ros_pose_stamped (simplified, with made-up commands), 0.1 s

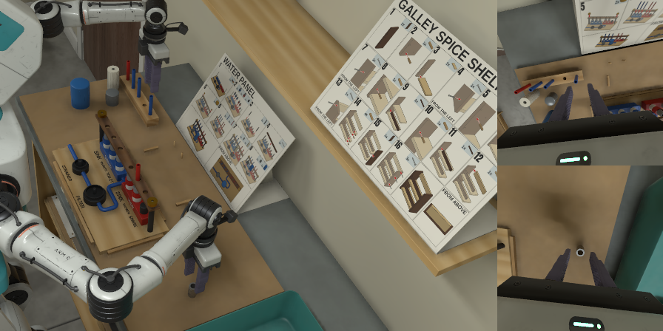R 458 -389 81, 0 0 -100, 2 -100 0, 48. L 610 261 180, 0 -1 -100, -3 -100 1, 38. Base. Camera -77 -1211 1452, 44 57 -69, 87 -48 15
right_pose: {position: {x: 0.4583, y: -0.3886, z: 0.0812}, orientation: {x: 1.000, y: 0.008, z: 0.000, w: 0.002}}
right_gripper: {position: 0.0484}
left_pose: {position: {x: 0.6099, y: 0.2607, z: 0.1800}, orientation: {x: 1.000, y: -0.014, z: -0.002, w: 0.003}}
left_gripper: {position: 0.0377}
base: {forward: 0.0000, left: 0.0000, turn_left: 0.000}

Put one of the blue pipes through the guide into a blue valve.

right_pose: {position: {x: 0.4584, y: -0.3886, z: 0.0812}, orientation: {x: 1.000, y: 0.008, z: 0.000, w: 0.002}}
left_pose: {position: {x: 0.6155, y: 0.2710, z: 0.1603}, orientation: {x: 1.000, y: 0.002, z: 0.000, w: 0.001}}
base: {forward: -0.0001, left: 0.0000, turn_left: 0.000}
